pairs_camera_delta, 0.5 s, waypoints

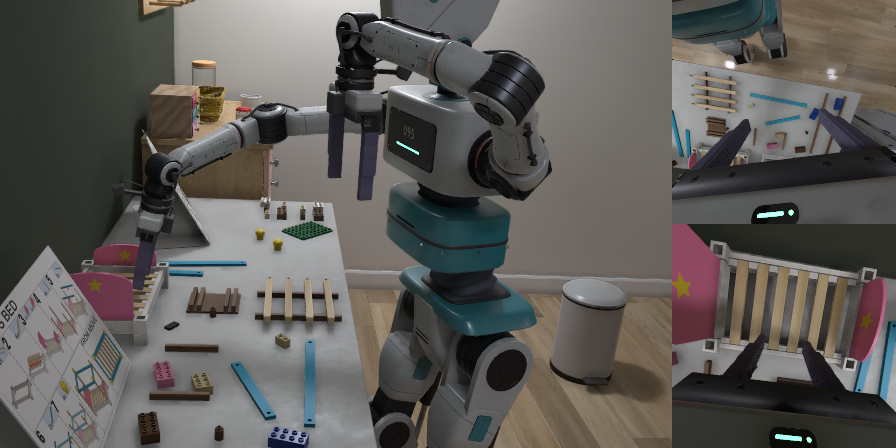R -441 119 1653, -26 92 30, -7 -33 94, 70. L 23 -75 1293, -6 94 33, 37 33 -87, 128. Base. Camera 772, 6 -94 -33

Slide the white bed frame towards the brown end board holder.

R: position x=-9 y=+30 z=+10 | L: position x=+0 y=+0 z=+0 | base forward=+0 left=+0 turn_left=+0.0
